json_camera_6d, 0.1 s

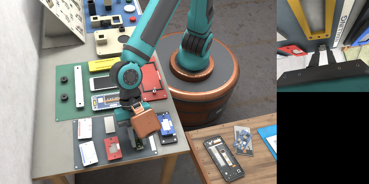R 0 162 828, 18 95 26, 96 -23 18, 23. Camera 772, 0 -62 -78
{"arm": {"position": [0.000, 0.162, 0.828], "rotation": [-0.232, -0.213, 0.949, 0.957, -0.226, 0.183], "gripper": 0.023}}

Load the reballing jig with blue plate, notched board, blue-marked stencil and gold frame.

{"arm": {"position": [0.001, 0.160, 0.827], "rotation": [-0.233, -0.212, 0.949, 0.957, -0.225, 0.184], "gripper": 0.020}}
